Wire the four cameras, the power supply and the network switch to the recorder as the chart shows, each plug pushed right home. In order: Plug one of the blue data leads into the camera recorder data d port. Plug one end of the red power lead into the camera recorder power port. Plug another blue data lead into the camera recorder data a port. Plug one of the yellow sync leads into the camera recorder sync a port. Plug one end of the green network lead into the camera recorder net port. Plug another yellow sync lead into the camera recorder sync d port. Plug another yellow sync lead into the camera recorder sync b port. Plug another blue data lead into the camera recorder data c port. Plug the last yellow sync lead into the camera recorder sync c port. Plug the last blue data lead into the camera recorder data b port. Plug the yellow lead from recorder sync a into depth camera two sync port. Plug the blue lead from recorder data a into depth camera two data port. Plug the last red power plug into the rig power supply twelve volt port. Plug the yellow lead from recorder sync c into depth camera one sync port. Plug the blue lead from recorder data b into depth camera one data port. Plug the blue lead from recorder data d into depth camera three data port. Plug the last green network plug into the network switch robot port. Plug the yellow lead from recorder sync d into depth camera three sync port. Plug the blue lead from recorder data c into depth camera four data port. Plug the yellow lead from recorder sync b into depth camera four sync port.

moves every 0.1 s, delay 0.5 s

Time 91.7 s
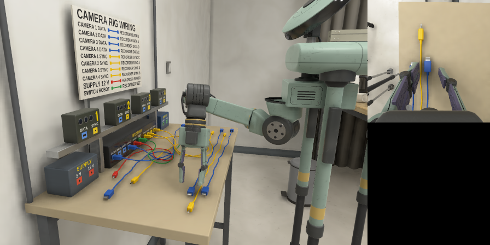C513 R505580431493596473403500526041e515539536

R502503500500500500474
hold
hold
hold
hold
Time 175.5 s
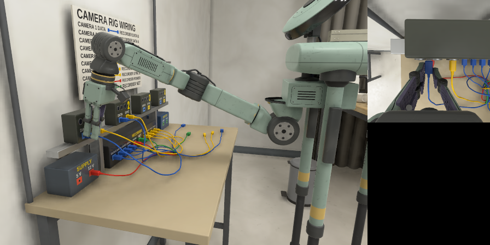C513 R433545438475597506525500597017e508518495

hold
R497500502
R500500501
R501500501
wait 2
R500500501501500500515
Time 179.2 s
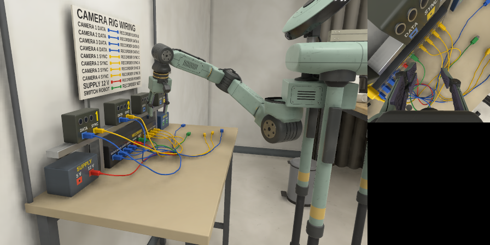C513 R471548533488596524590500543056e551518561

R513508553501513500500e517505507
R513508552501513500500e515505506
R514509554501513500500e513507506
R514509553501513500500e510506505
R514509553501513500500e508506504
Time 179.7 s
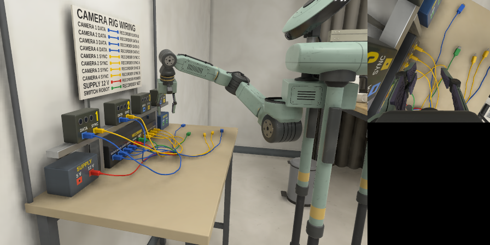C513 R479552562495596526598500519056e563522568

R513509553501513501500e505505503
R514513552500514501500e502507503
R514517550501514500500e500509503
R514525545501513500500e500513504
R514531539501512500500e501516505
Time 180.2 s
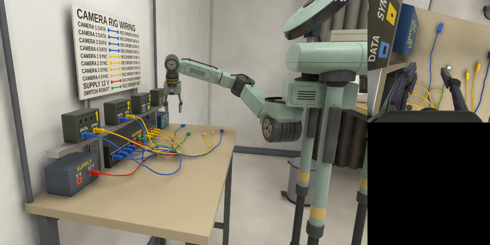C513 R486557590502596527600499495056e571525571

R512530529501510500500e501515505
R507521518501507500500e501511503
R504511509501504500500e502505501
R501504502
hold
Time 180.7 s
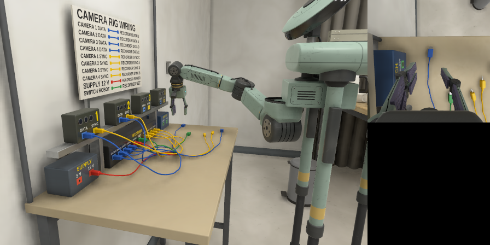C513 R494567616508596525595500470056e572530573

hold
hold
R499507500500500501476
R499513500500501501500
R499517500
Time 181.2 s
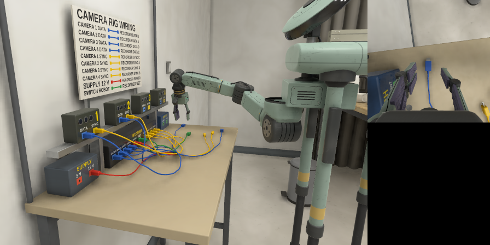C513 R497575623511596525592500462056e572535574

R499516500
R500515500
R500513500
R500508500
hold
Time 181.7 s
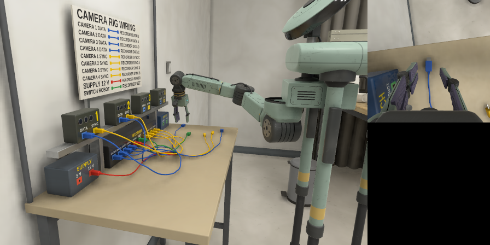C513 R496578623510596525592500461047e573536575

hold
R500501500500500499468
hold
hold
hold
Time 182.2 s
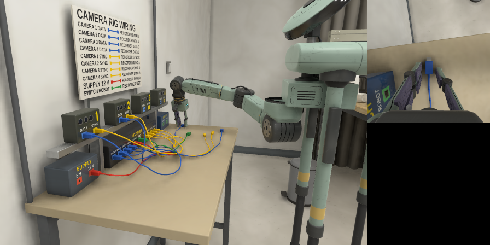C513 R496584623510596525592501461032e573540576

hold
hold
hold
hold
hold
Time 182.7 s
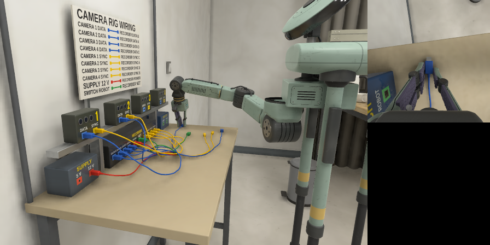C513 R496584623511596525592500461018e573540576

hold
R501491499
R502480497500497500500e503487498
R500468492500491500500e505481497
R497462487500486500500e505480496
R495460483499483500500
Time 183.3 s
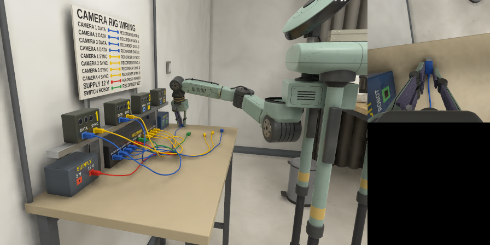C513 R496584623511596526592500461017e573540576

R495462482499481500500
R495466480500481500500
R495471477500482500500
R493476472500482500500e505487497
R492479469500482500500e505488497
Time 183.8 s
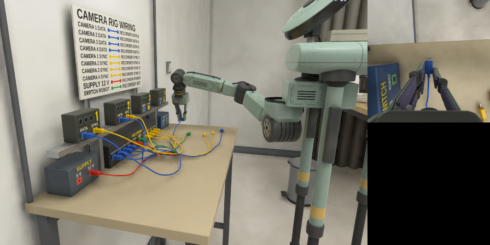C513 R496573620508596527596500472017e575534575

R492483466499482500500e504492498
R492487463499482500500e502496499
R491489461500481500500e501497499
R491490461500481500500e499497499
R491490461499482500500e497496498
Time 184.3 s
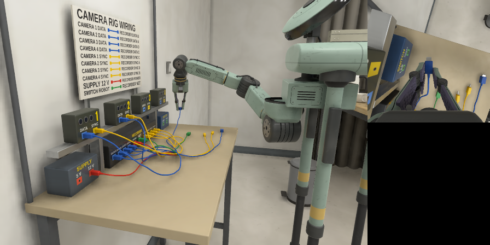C513 R493555608498596528600500506017e578526573

R491490460499482500500
R491491461499482499500
R491490460499482499500
R492490461500482500500e492496497
R492491461500482500500e492496497
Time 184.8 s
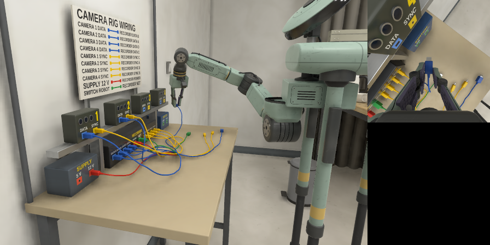C513 R489548588489596526592500539017e580523572

R491491462499482500500e489497497
R489493462499481500500
R486496465500481500500
R483501469500481500500
R478507478499482500500
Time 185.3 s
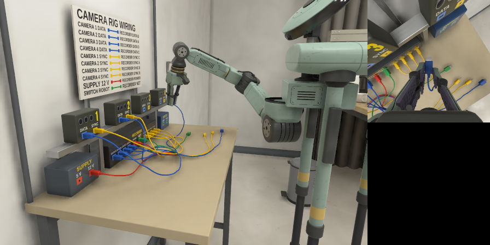C513 R484543567481596520573500568017e576522571

R475512486499484500500e481508497
R477514491500487501500
R483511494500491501500
R490506497500495501500
hold
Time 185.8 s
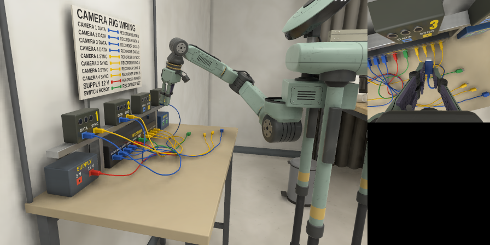C513 R478540547476596513546500589017e567522569

hold
R501500500500500500500
hold
hold
hold
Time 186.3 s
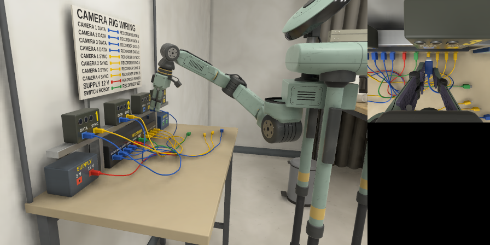C513 R468545543473596507526500597017e560526568

R496500502500500499500
R491500503500500498500
R489500503
R490500503
R491500502
R492500502
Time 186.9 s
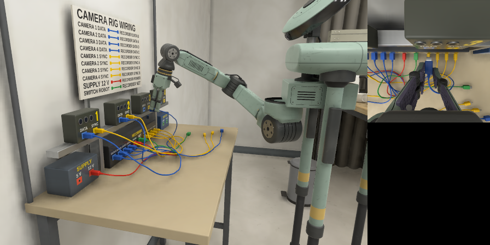C513 R468546543473596507526500597017e560526568

R493500502
R493501502
R492501503
R491501503
R492501503
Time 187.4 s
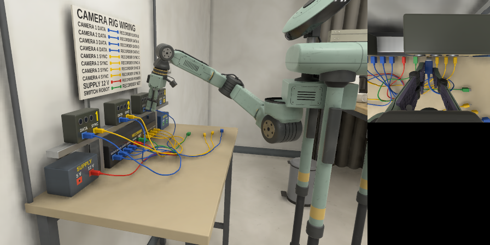C513 R463546544475597507526500597017e555526566

hold
hold
hold
R498501501
R501501501
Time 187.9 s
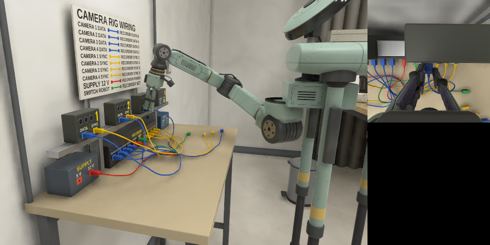C513 R460545545476597507526500597017e552526565

R501501500e505498502
R501501500500500500500
hold
hold
R501500501500500499515
R501500500500500499509
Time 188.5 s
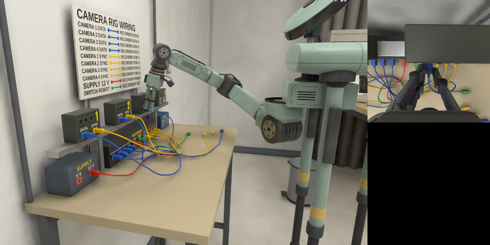C513 R460545545475597507526500597017e553526565

hold
R500500500
R502495500
R506486499
R512479501500504501530
